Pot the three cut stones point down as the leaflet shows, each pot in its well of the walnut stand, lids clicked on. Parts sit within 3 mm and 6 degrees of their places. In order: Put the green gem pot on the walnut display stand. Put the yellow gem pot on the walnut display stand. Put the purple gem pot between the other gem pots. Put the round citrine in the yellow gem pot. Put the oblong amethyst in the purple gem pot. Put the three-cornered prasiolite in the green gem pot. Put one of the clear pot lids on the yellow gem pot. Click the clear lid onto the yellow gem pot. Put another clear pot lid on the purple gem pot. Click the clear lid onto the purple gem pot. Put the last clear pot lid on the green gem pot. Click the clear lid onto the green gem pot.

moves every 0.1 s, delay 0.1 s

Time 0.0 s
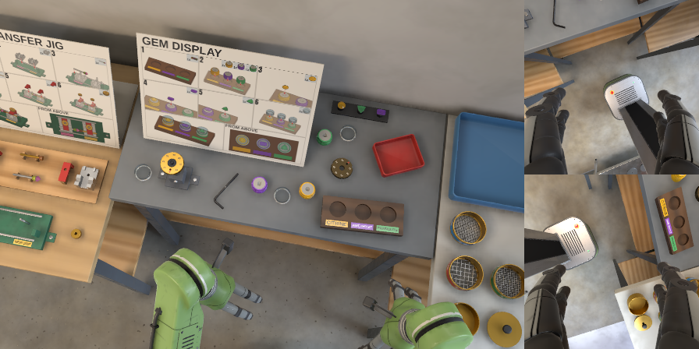C572 R562775263490599510546496589126t518426647i518574647m482574647r482426647e554743188 L481775279516599504585488448126t518574647i518426647m482426647r482574647e458742207

hold
R500500499 B505501497
B516505490
L500500501 B530509482
R499501506 B540512476
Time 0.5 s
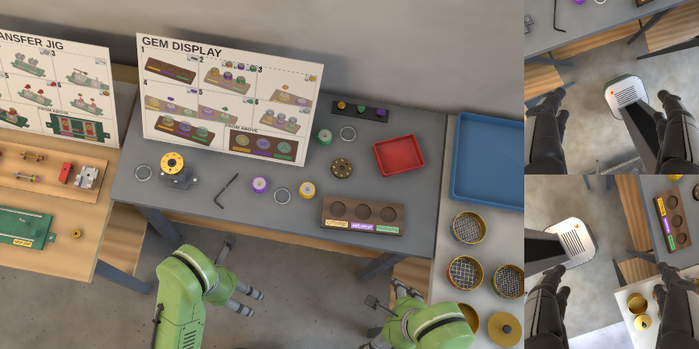C572 R563775264490599511548495588126t518426647i518574647m482574647r482426647e554743190 L482774282516599505584489447126t518574647i518426647m482426647r482574647e457742210

B542512475
B537511478
B524507486
hold
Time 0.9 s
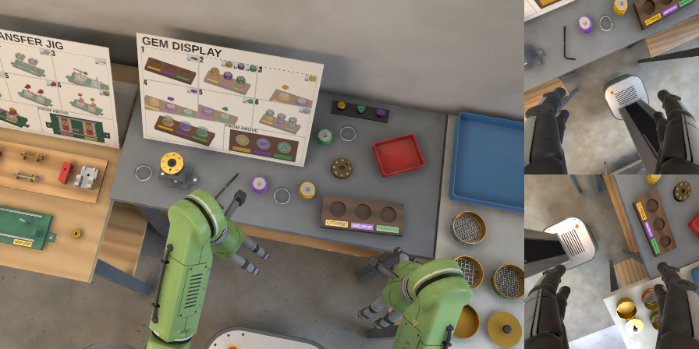C572 R565776281491599510553496584126t518426647i518574647m482574647r482426647e551743204 L485776304517599502580488441126t518574647i518426647m482426647r482574647e456742230

hold
hold
hold
hold
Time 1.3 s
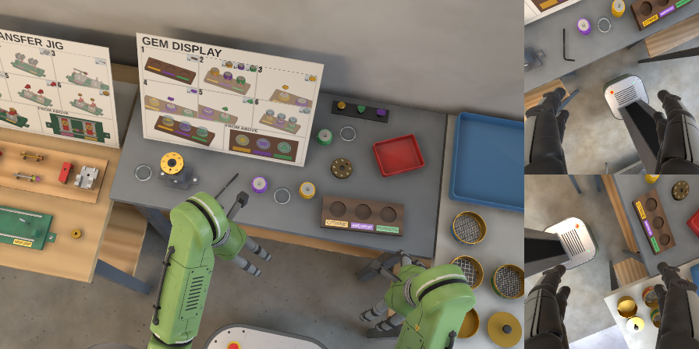C572 R566774278491599511554495584126t518426647i518574647m482574647r482426647e550743204 L486774301517599503580489441126t518574647i518426647m482426647r482574647e456742232

hold
hold
hold
hold
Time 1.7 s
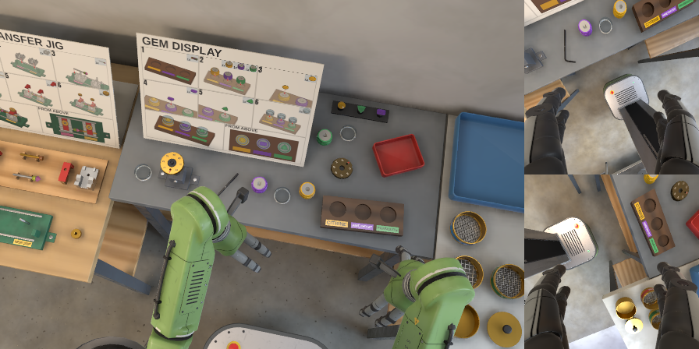C572 R566775281491599510554496584126t518426647i518574647m482574647r482426647e551743205 L486775304517599502580488441126t518574647i518426647m482426647r482574647e456742233

hold
R499500501502494497500t500502500i500499500m500499500r500501500 L495499505504497504500t500498500i500502500m500502500r500498500
R498501508503488494500t500507500i500493500m500493500r500507500 L490500515508493508500t500493500i500507500m500507500r500493500
R497502514504482490500t500512500i500488500m500488500r500512500 L485501523513489512500t500488500i500512500m500512500r500488500
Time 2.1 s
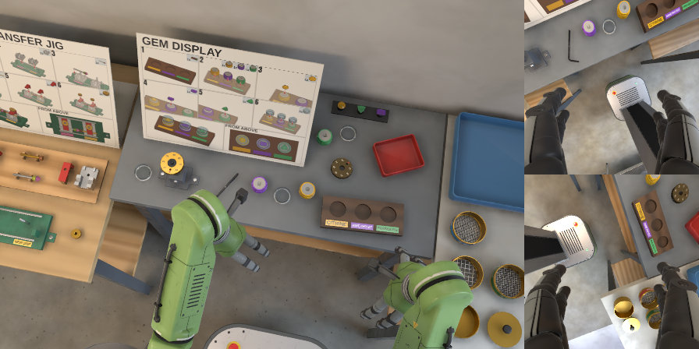C572 R565775280493599512549493587126t518427647i518573647m482573647r482427647e551744205 L485775305513599507582493443126t518573647i518427647m482427647r482573647e456743233

R496503517505477487500t500511500i500489500m500489500r500511500 L480501529516486515500t500489500i500511500m500511500r500489500e499508500
R495503520506473484500t500509499i500490499m500490499r500510499 L475500534521483517500t500491500i500511500m500511500r500489500
R494504521507469482500t500506500i500489500m500489500r500511500 L471498537525481519500t500494500i500511500m500511500r500489500
R493504523507468480500t500504500i500489500m500489500r500511500e506507499 L468497538529480520500t500495500i500511500m500511500r500489500e500511501
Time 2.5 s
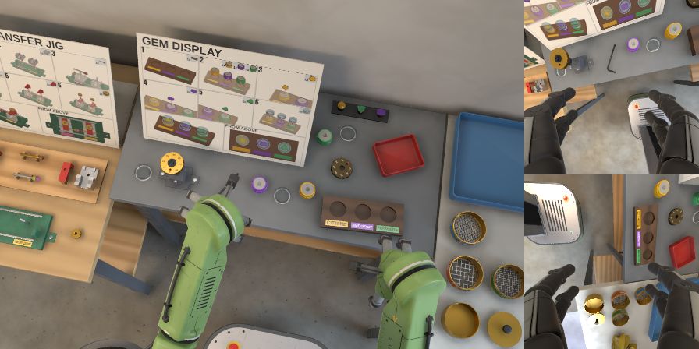C572 R564777289508598519513480597101t518441647i518558647m482558647r482442647e553747207 L475775319487594532590524464101t518559647i518441647m482441647r482559647e456747234

R492505524507468479500t500505500i500488500m500488500r500512500 L467495539531481519500t500495500i500511500m500511500r500489500
R492506525507468478500t500507500i500489500m500489500r500511500 L466493539533484518500t500493500i500511500m500511500r500489500
R492506526507469477500t500508500i500489500m500489500r500511500 L466490538534488517500t500492500i500511500m500511500r500489500
R492506526507470475500t500509500i500488500m500488500r500512500 L467488536533492516500t500492500i500512500m500512500r500488500
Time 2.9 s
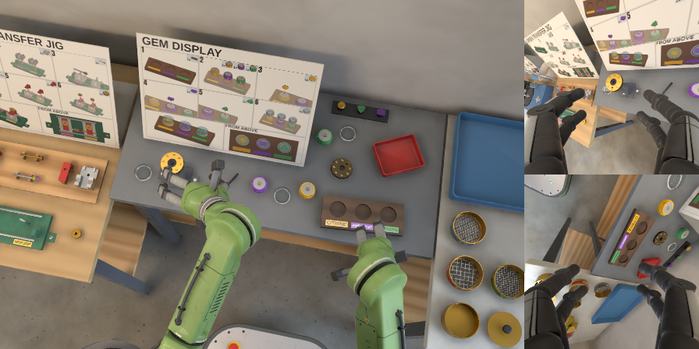C572 R562779299525590535461476589081t518448647i518545647m482545647r482455647e556750207 L460772336454566560584554505081t518552647i518455647m482455647r482545647e456753234

R492506526507470474500t500509500i500489500m500489500r500511500 L468487534532496515500t500492500i500511500m500511500r500489500
R493506526506471473500t500509500i500495500m500495500r500505500 L470488531528501514500t500491500i500505500m500505500r500495500
R495506525506473471500t500508500i500496500m500496500r500505500 L472490527524505514500t500491500i500504500m500504500r500496500
R495507525506474470500t500507500i500499500m500499500r500501500e504504496 L475493524519508514500t500490500e500514493
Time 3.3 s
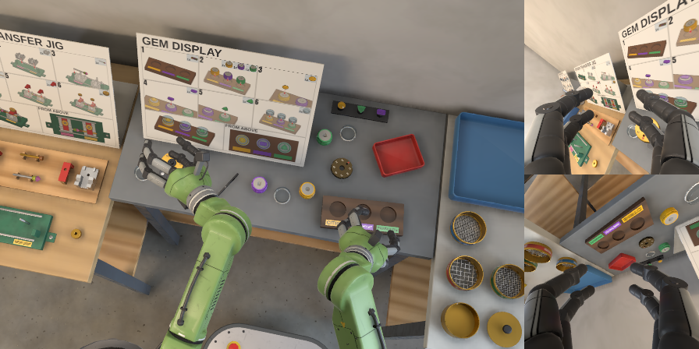C572 R559781312538574555422494562059t518459647i518534647m482534647r482466647e558754206 L447766351442526577572561533060t518541647i518465647m482465647r482535647e456760232

R495507524506475470500t500506499i500487498m500487498r500512498 L478496522514511513500t500494499i500512498m500512498r500488498
R495507524506475469500t500502500i500498500m500498500r500501500 L481499520509513514500t500498500i500501500m500501500r500499500
R494507524506476468500t500502500i500497500m500497500r500503500 L483501518505515515500t500498500i500499500m500499500r500501500
R494507523505476468500t500503501i500505501m500505501r500496501 L485503515502515517500
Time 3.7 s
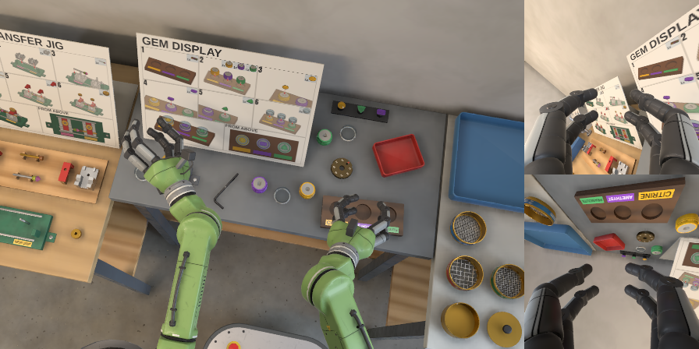C572 R557783323542551575410530530047t518465646i518528646m482528646r482471646e559756205 L438764362453501588564568534047t518534647i518471646m482471646r482529646e456764230

R493506523505477468500t500503500i500503500m500503500 L486504513499515518500
R492506523505477468500 L487504511497516518500
R492505524505477468500 L488503508496516519500
R492503525505477468500 L489503505496516519500
